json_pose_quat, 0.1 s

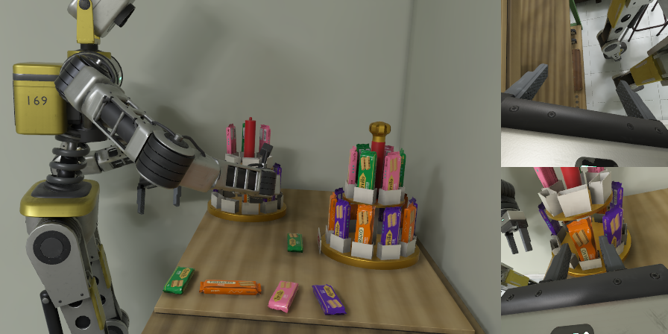R 447 -71 962, 9 96 -27, 100 -10 0, 46. L 212 113 858, -5 -62 -78, -82 47 -32, 110. Base. Camera 180 -1387 1292, 19 96 -20, 98 -19 4
{"right": {"position": [0.447, -0.071, 0.962], "rotation": [0.407, -0.591, -0.535, -0.447], "gripper": 0.046}, "left": {"position": [0.212, 0.113, 0.858], "rotation": [0.174, 0.432, -0.839, 0.282], "gripper": 0.110}, "base": [0.000, 0.000, 0.000]}

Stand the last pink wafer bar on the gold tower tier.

{"right": {"position": [0.444, -0.117, 0.965], "rotation": [0.386, -0.614, -0.550, -0.415]}}
